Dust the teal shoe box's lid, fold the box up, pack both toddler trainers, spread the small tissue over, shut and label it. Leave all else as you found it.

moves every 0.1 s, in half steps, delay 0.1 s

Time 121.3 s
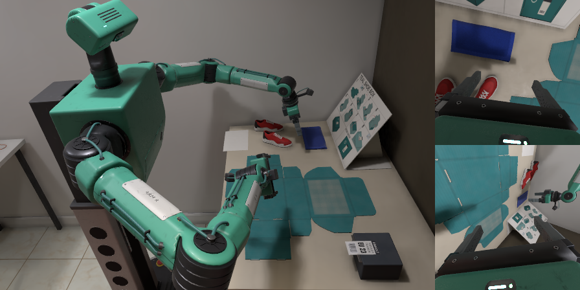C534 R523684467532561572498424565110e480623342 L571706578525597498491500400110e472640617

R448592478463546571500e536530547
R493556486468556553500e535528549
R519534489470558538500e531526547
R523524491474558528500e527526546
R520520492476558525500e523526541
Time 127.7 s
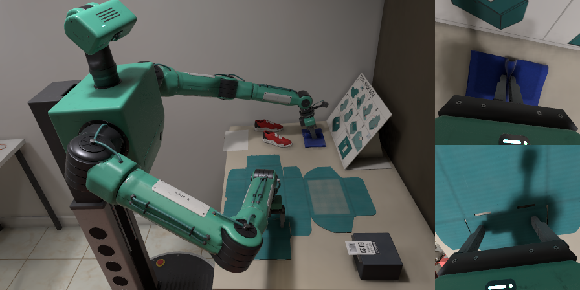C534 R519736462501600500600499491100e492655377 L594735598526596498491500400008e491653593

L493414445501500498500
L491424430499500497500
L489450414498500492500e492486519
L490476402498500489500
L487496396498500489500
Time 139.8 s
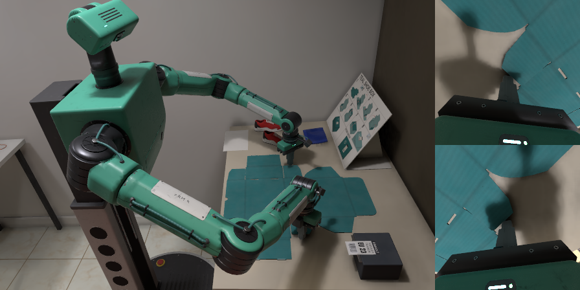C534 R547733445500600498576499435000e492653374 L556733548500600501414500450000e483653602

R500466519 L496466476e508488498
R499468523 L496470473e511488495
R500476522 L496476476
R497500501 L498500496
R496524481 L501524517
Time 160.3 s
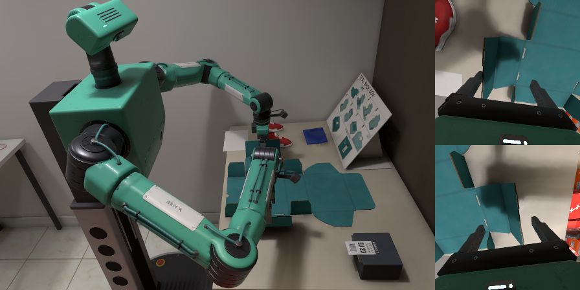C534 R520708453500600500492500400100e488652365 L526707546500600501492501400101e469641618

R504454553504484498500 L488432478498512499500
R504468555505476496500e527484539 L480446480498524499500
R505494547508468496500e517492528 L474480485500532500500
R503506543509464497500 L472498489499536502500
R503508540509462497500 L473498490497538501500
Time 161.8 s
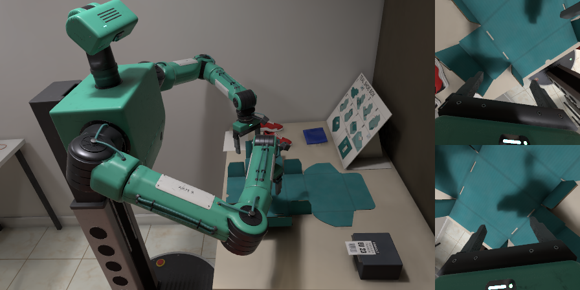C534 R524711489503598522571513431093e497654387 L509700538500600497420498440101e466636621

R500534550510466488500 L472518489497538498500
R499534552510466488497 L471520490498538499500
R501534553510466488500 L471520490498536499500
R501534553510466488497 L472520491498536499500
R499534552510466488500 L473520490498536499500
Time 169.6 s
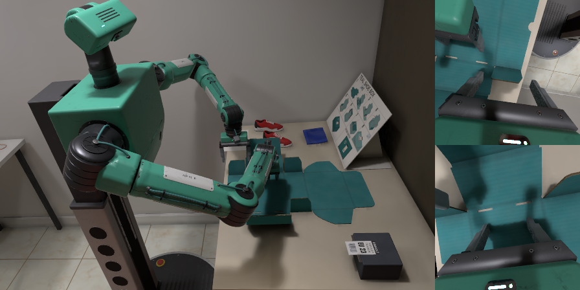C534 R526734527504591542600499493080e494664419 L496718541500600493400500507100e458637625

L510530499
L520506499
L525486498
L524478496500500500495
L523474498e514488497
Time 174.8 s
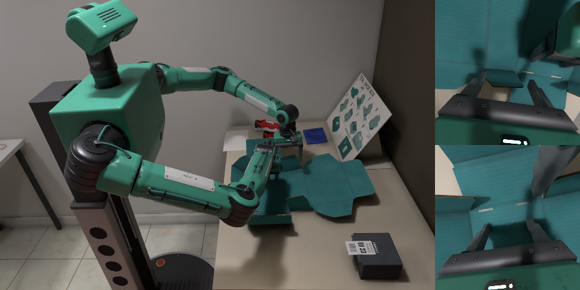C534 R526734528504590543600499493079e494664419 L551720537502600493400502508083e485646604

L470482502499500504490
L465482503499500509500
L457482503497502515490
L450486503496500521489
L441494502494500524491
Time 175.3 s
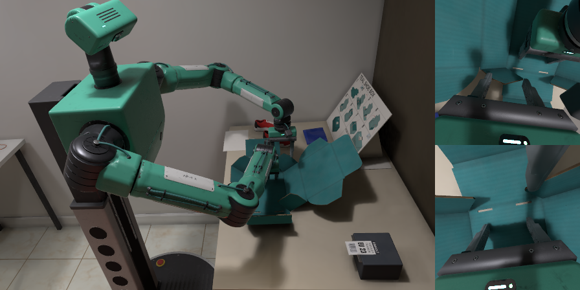C534 R526734528503590543600499493079e494664419 L544714538497600491400498508065e482644608

L436504503495500523500
L436514506497500519500e485498512
L443522506497500515500
L455526504499500509500
L473522501
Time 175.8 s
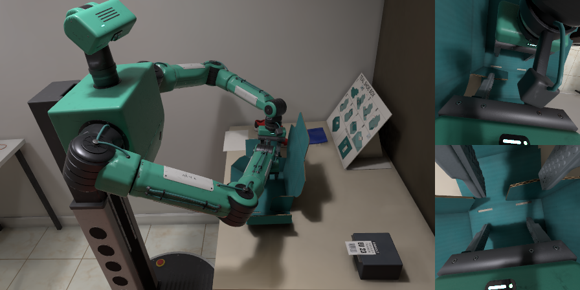C534 R526734528504590543600499493079e494664419 L530714539484598487401485508056e477642612

hold
hold
hold
R487480472499508504489
R477448447497516508475
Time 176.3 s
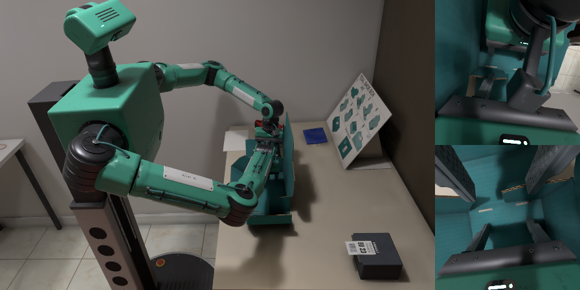C534 R526734528503590543600500493080e494664419 L528715539484598487402484508056e476642613

R470428440499524509500
R464436450498530511486e511478440
R460456466497534512500
R460474481497534515489 L497512501
R460486488497536515500
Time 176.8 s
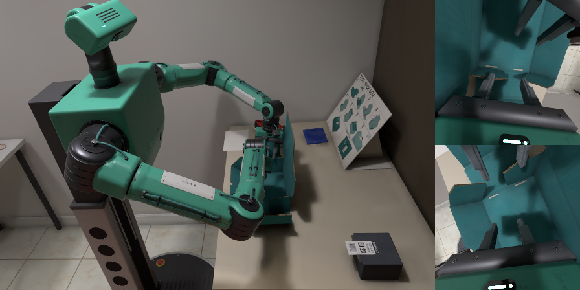C534 R517720516506592540594508468033e496660404 L528715539483598487402484508056e476642614

R461488486496536514488
R461488486497536512500
R460488488497534512490
R460488488498534513500
R461488491497536515491
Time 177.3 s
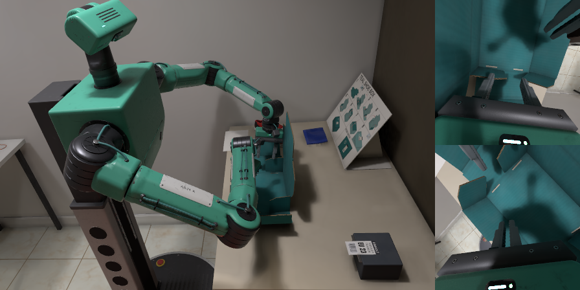C534 R506717513507593536577518439009e493664401 L528715539483598487402484508056e476642614

R461492498496536514500
R460494510497534512500
R462498525497534512500
R462502540497536512500e489520550
R464504548497536512500
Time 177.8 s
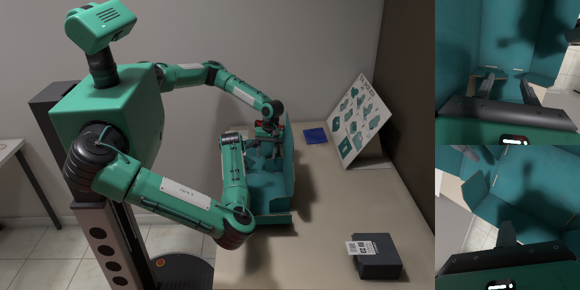C534 R496716515506595531551524417000e490670404 L528715539483598487402484508056e476642614

R463504552497536512500
R462502554498536513500
R463504552498534513500
R467512550497534512500
R473522552497534512500
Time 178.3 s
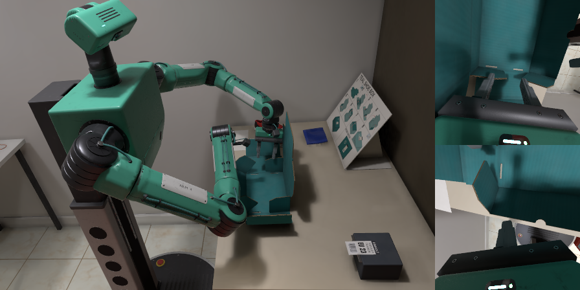C534 R487717530503596527518526405000e485676421 L528715539483598487402484508056e476642613

R486542546498532511500
R505552537499528509500e475516538
R526530519499516502500
R543498504500506493500
R548480496500500481500
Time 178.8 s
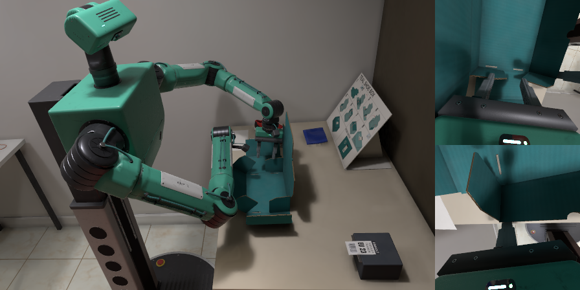C534 R488726539503597524494524403000e478680433 L528715539483598487402484508056e476642613

R549480494500500474500
R549486494498500470500 L496508499
R547490495498500467500
R537492495498500467500e516482501
R527496496498500467500e513486502
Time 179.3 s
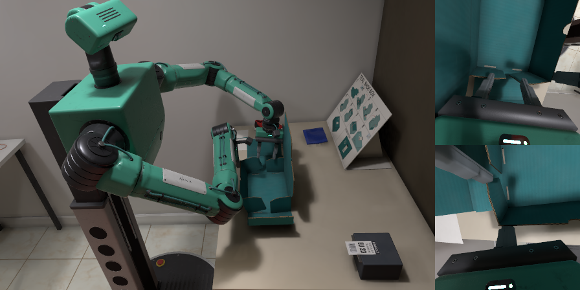C534 R500722538527594523500524403000e483676433 L528715539484598487402485508056e476642613

R516498498499500468500e505492503
R510498499500500471500e501496506 L496508499502500501503
R504498498499500483500 L494510501509498494500
R501500498 L492512502515498484500
L492514502516500479500
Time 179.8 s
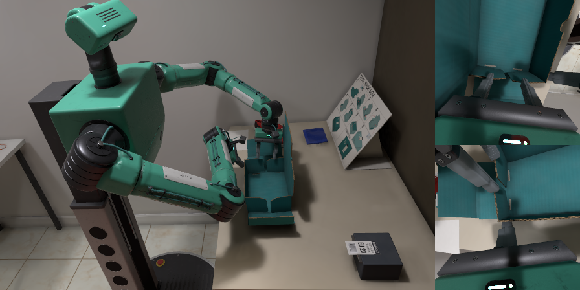C534 R503722538547586522505522403000e484674433 L528716539488599491401489507060e476642614

L493514500513500480500
L493512500508500488500
hold
hold
hold
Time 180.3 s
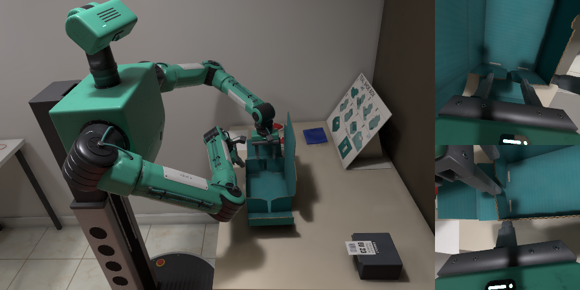C534 R504722538547586522505522403000e484674433 L528716539501600498400501506059e475642614

hold
R467484474500502500500
R440470446496502502500
R451462422491504506500e512500453
R479458408486506510500e520488448
R496458400482508512500e520484444
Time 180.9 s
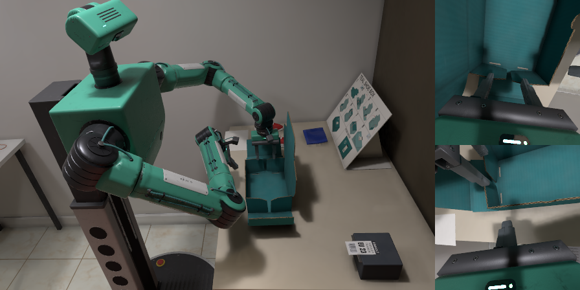C534 R495717528545587519503519402000e485675427 L528716539501600498400501506059e475642614

R500458397481508514510e518484443
R505458398482508512506e517482442
R511460400485508512512e513482437
R521466402488506511500e515476426
R531472401490504512521e526452417
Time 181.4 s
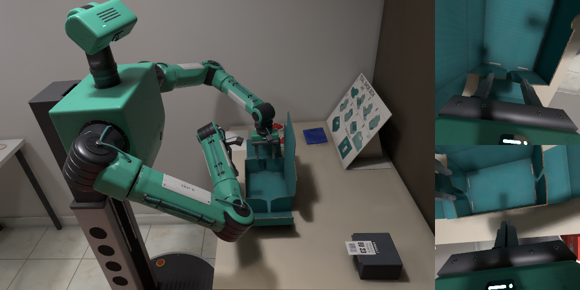C534 R496706502536593503495505400003e490671410 L528716539501600498400501506059e475642614

R541476405495502511500e522448409
R548478409498500511513e508458407
R549482410500500512500e495470409
R550482413501502510513e489472411
R551482411501502510500
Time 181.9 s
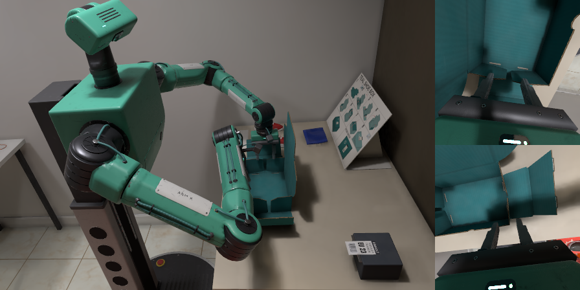C534 R507700478527596499494500400037e493660387 L528716539501600498400501506059e474642614

R545482417499500509500
R527488448
R509494482
R501498498500500500500
hold
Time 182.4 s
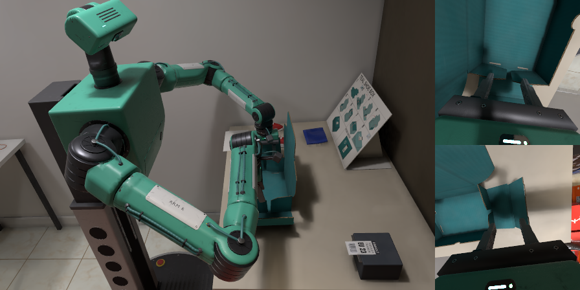C534 R517697462521598499494500400050e490655372 L528716539501600498400501507059e474642615

R499502494503500499494
R504516472516500498500
R512528446529502495488
R516534429538502494500
R516536424540500493494
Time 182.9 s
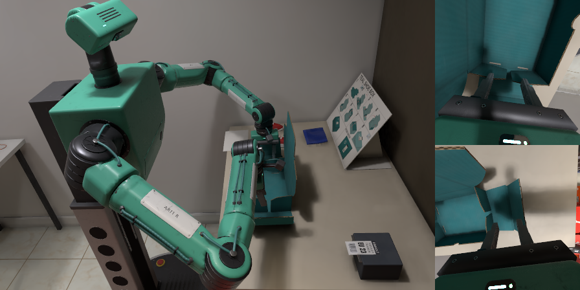C534 R518700456522597509493511401038e483657362 L528716539501600498400501507059e474642614

R516536429538500494500
R515540438538502494500e407498420
R514558468530502494500
R508578503522500495504
R504580534516500498500
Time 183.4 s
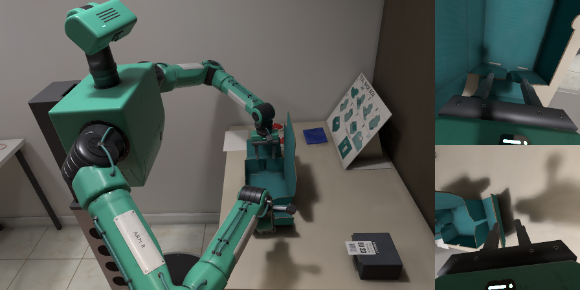C534 R523711440528587540494543410032e458660339 L528716539501600498400501507059e474642615

R503562550510500499521
R502518556
R502480556500500500529
R501466560
R503474564500500500510e541510544
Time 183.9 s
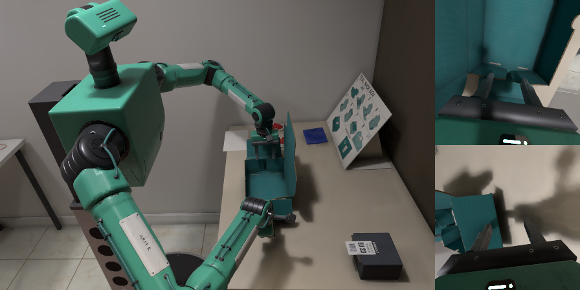C534 R524722451528584547495550414078e459669346 L528716539501600498400501507059e474642614

R504486567
R504496567503500499481
R503498562506500499500
R501496553503500499473
R501496549497500501500
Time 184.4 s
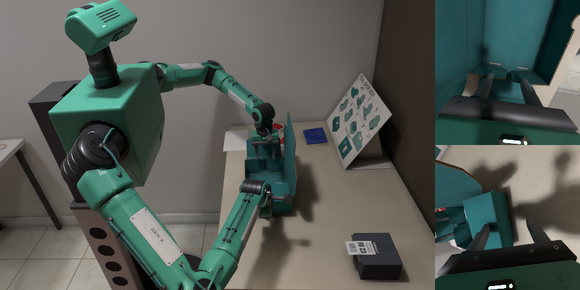C534 R525718468529582549495553415069e467673358 L528716539501600498400501507059e474642614

R502496552492500502496
R503498554484500502500e547498564
R502502552477498502500
R501510534468498501500
R500518514464500500496
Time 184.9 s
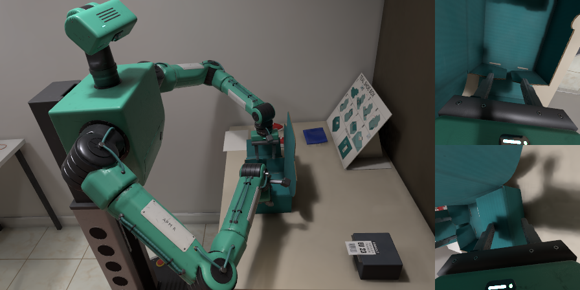C534 R526717482528587541494544411057e477674373 L528716539501600498400501507059e474642614

R499518502468500501500
R500518500477500502500
R498518499480500501497
R499516497480500501493
R499522497473500501500
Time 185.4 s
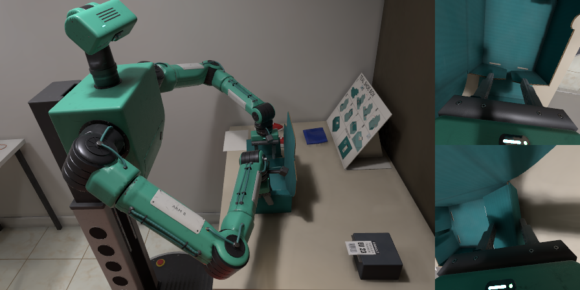C534 R526721484527595517494519402051e484672385 L528716539501600498400501507059e474642614

R499530497467500502494
R499534494477500502500e513494535
R498538496494500501496
R499534494501500506500 L496512499
R497538493502500511490
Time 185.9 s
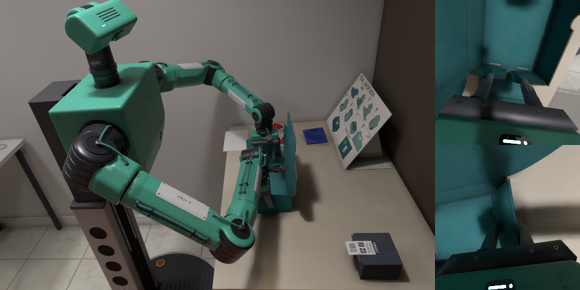C534 R526727483526597498494499400038e488670394 L528716539501600498400501507059e474642614

R499520490502500508488
R498514489501500503490
R499508487500500500490
R499504487500500500490
R499502487501500498491
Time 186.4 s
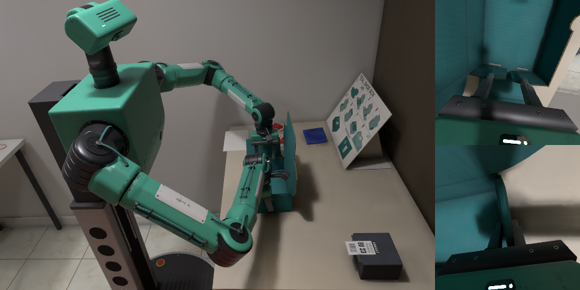C534 R526732481521598499494500400019e487672393 L528716539501600498400501507059e474642615

R499500490501500496493
R498498492499502494494
R499496494499502494495
R499496494499500497495
R501498496
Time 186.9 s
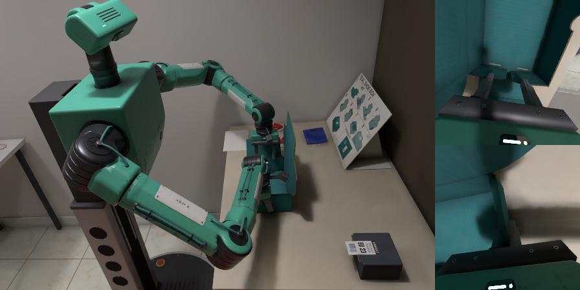C534 R525732479523597499494500400009e486672391 L528716539501600498400501507059e474642615

R501498496
hold
hold
R501504496501502496508
R501512496501502491500
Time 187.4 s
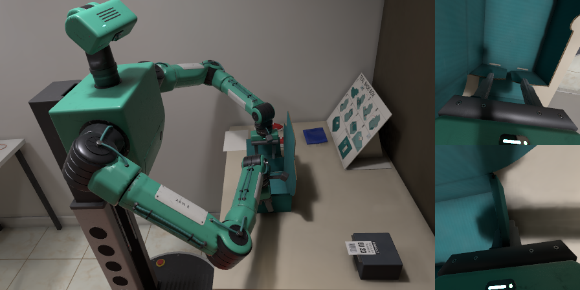C534 R525732479523597498494500400008e486672391 L528716539501600498400501507059e474642615

R501518496499500490508
R501526496500500493500
R499530494500500493500
R498534496498500492500
R498540496499500490500
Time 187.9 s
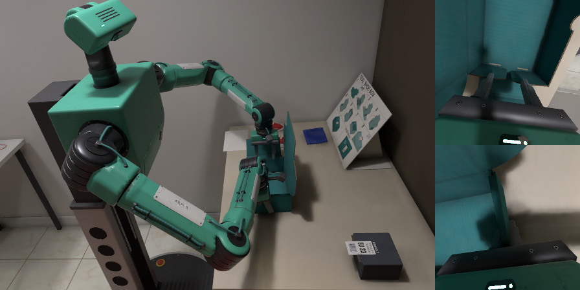C534 R526734479528596498494500400009e485673391 L528716539501600498400501507059e475642614

R498542496499500487508e491514499
R498542496
hold
hold
hold
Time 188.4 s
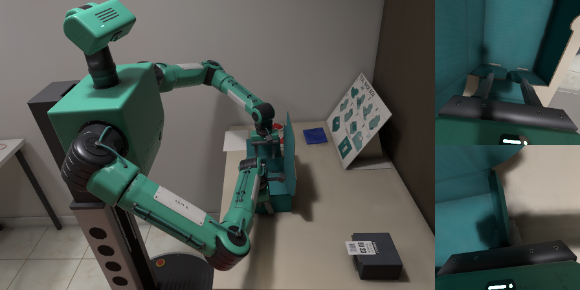C534 R526734479529596498494500400010e485673391 L528716539501600498400501507058e475642614

hold
hold
hold
L493476503501494503500
R498540496 L491444506501486503500
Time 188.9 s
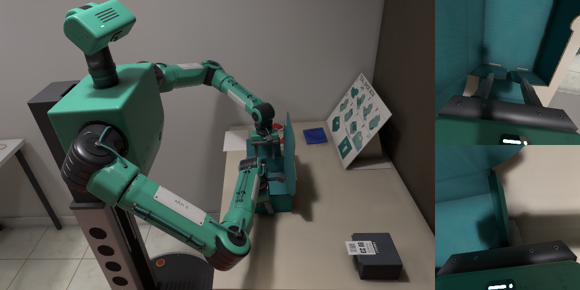C534 R526734479529596498494500400010e485673391 L528716539501600498400501507058e475642614

R496538495 L492440512500474500500
R496536495 L493460517501466498500
L493472517500464500500
R498534496 L493474517502464501500
R498532496 L492474519502462501500e488484511
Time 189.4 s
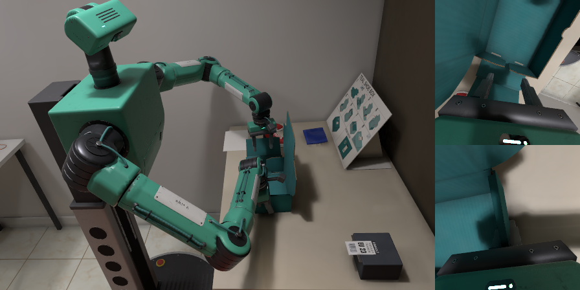C534 R526734479529596498494500400010e485673391 L525705543501600499401501483059e471638618

L494476520502462501500e490478512
R498530496 L494478520500462500500e485486512
L493480517501464498500e485488512
R498528496 L495484518499464497500e482490512
R498526496 L501490517498462496497e481488514
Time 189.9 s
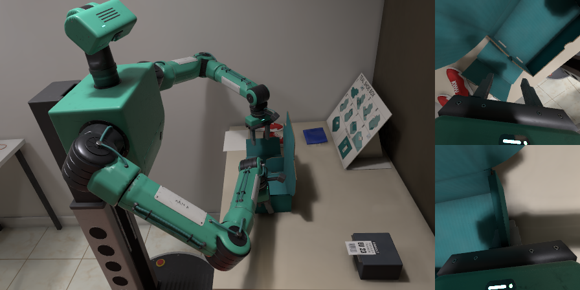C534 R526734479529596498494500400010e485673391 L524699548501600500413501450059e467634622

L502496518496462495500e480490513
R498524496 L502498518496464492500e477490513
R496522495 L501498520496464492500e475494512
L502498518496464492500e478492512
R496520495 L501498517497464493500
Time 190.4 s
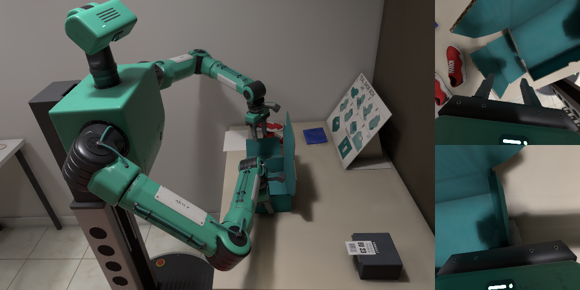C534 R526734479529596498494500400010e485673391 L524698553507600497435502424056e461631625

L501496517497464493496
R498518496 L502496518496464492500
L502498518496464492500
R496516495 L501498517496464492500
L501498517496464492500
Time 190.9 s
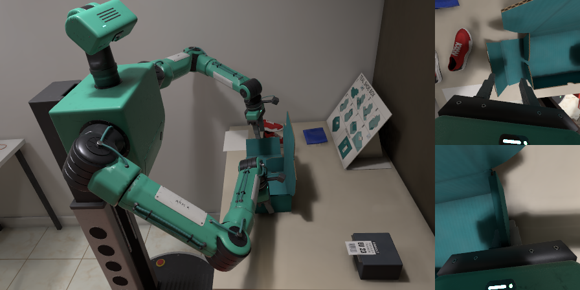C534 R526734479530595498494500400010e485673390 L525697559515599497465502406052e455628628

R496514495 L500498519496462492500
L501496517497466493497
L501496510498480496500
hold
L498500499500498500500
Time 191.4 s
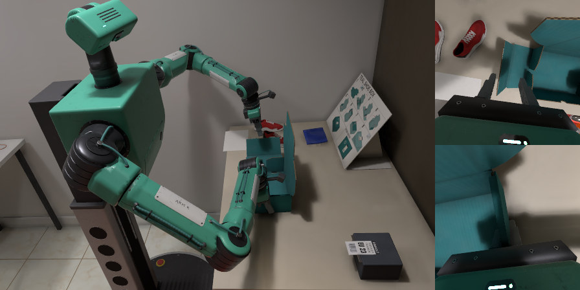C534 R526734479530595498494500400010e485673390 L526697563521598499493500400049e451626630

hold
hold
L498498499
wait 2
L503510514486500500495
L508522532469500499489
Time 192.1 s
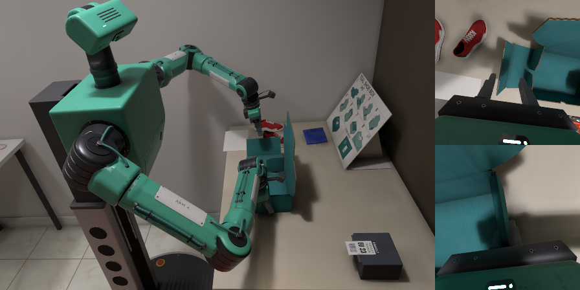C534 R526734479530595498494500400009e485673390 L526697563521598497494499400049e451626630

L511524541463498497500
R497514498 L511522541462498496494
L512524539462500496500
L512528537463500497500
L508548520469498499500
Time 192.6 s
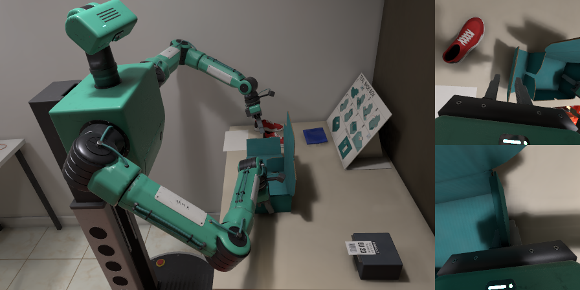C534 R526734479530595498494500400009e485673390 L529704574522591465494466406032e441620633

L506570499477498499500
L500582474484500499500
L497578460491500499528
L495536449
L492492442500500500540
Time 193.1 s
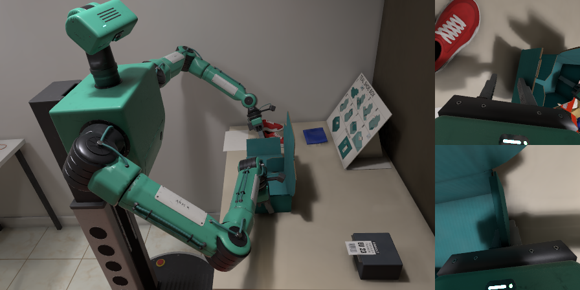C534 R526734479530595498494500400009e485673390 L530723570523584450494450413055e444627632

L494472436500500500526
L493476433500500500507
L493488433497500501500
L494496436497500501481e523514491
L495496439496500499500
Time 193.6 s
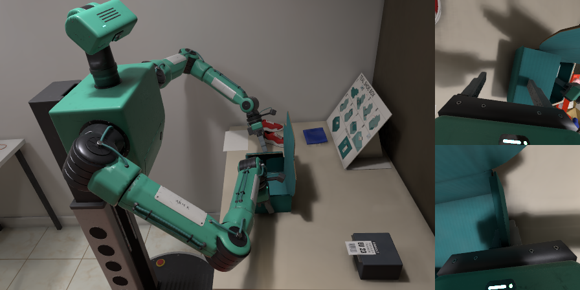C534 R526734479531595498494500400009e485673390 L529718554523583449495449414088e448630630

L494494443497500501473
L494494448502500501500
L495494446507502500469
L494496443516502498500
L495502446523502498478
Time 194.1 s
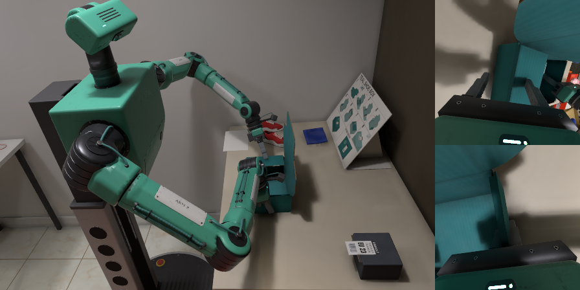C534 R526734479531595498494500400009e485673390 L528717540523584451495450413067e453634628

L497512465530500498500
L498518484534500499500
L499518497533500498500
L498516499525500498496
L498516499520500499500
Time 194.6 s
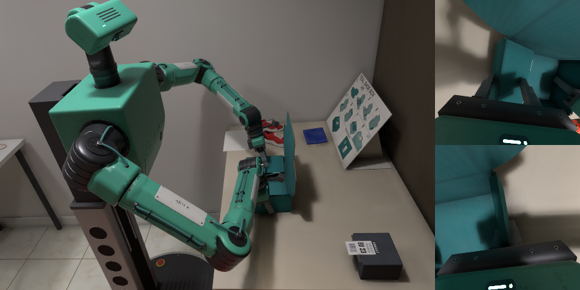C534 R526734479531595498494500400009e485673390 L528719534524593472494473404056e463641622

L498518499520500499494
L499524502527500499500
L498532499532500499495e540528464
L499534502523500498500e529520474
R497514498 L499536502509500501494
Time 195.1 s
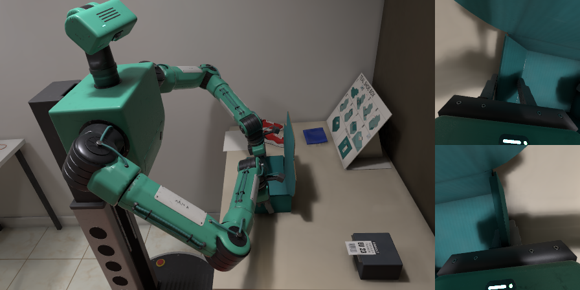C534 R526734479531595498494500400010e485673390 L528725535526596497494499400043e470647616

L498536503500500507500
L497532501500500512488
L498522506
L498516506501500503485
L499512509
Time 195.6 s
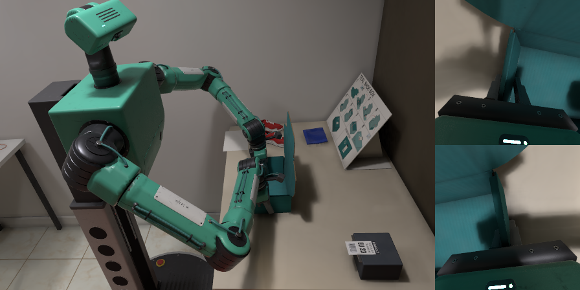C534 R526734479531595497493499400010e485673390 L528731537521598499494501400022e472649613

L497506505500500500491
L498504506500500500492
L498502503499500497494
L499502502501500496494
L498500499499500494495
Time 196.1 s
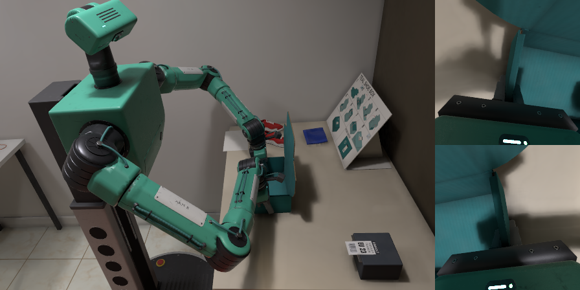C534 R526734479531595498494500400010e485673390 L528731538522598499493500400009e470648615

L498500499
L500500500501500496500
hold
hold
hold
